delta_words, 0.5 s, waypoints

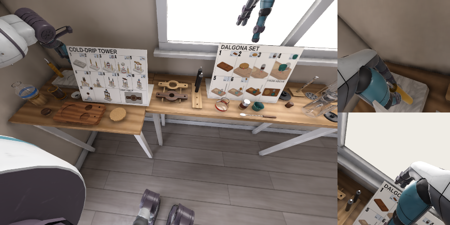R 294 174 489, -1 100 0, 1 0 100, 119, tips 21 -14 152, 30 130 154, 6 130 155. L -595 403 632, -1 100 1, 71 2 -71, 6, tips 23 -40 153, 24 -77 154, 9 -56 78. Base. Camera 556, 0 83 55, 100 0 0

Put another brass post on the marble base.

R right 0t500500500m500500500 L down 11 near 1 tipaway 1 tipleft 1 close 6t503482495i502515495m500501501 B500500500
